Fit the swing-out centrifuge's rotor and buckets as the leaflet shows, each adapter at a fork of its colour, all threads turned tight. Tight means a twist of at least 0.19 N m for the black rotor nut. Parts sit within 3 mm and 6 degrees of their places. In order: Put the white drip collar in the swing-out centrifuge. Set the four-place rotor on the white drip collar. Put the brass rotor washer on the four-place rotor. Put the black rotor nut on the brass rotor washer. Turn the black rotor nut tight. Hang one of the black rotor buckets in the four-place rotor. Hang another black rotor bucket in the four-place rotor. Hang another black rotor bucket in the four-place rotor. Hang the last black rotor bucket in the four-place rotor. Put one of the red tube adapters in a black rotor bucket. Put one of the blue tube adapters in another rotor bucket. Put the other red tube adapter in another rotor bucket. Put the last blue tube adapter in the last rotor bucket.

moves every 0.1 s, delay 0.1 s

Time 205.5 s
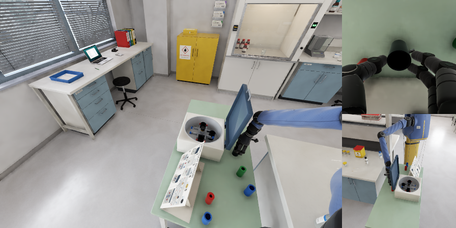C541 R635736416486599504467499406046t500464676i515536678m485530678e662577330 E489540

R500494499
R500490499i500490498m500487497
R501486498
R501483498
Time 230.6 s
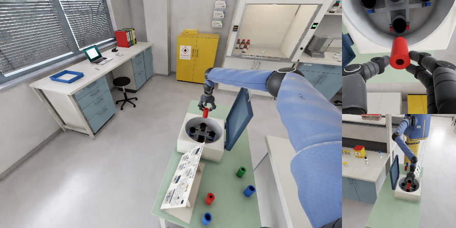C541 R576687479514596523411502546034t500471676i515529679m485525678e612565369 E489540

R502521491501506500500
R499509495501503500500
hold
hold
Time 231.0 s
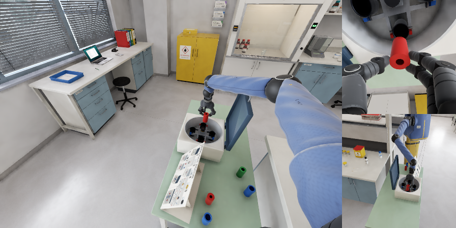C541 R577695477515596523415500553034t500471676i515529679m485525678e614572368 E489540

hold
R495499492499500501500t500514496i500486496
R491502486
R491506486
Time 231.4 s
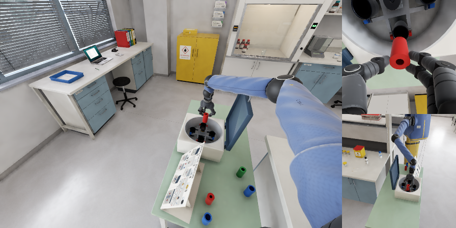C541 R576696475514596522415500553034t500471676i515529678m485525678e614572367 E489540

R492510489
R495511493
R498510496
R500509498
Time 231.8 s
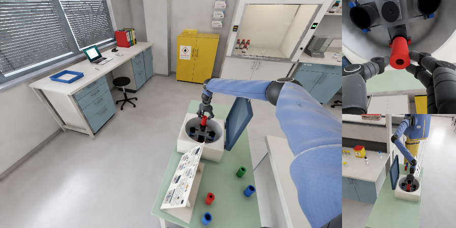C541 R573701471514596522415500553034t500471676i515529678m485525678e615575367 E489540

R500511499
R499518499
R498524498
R499523498500500500500
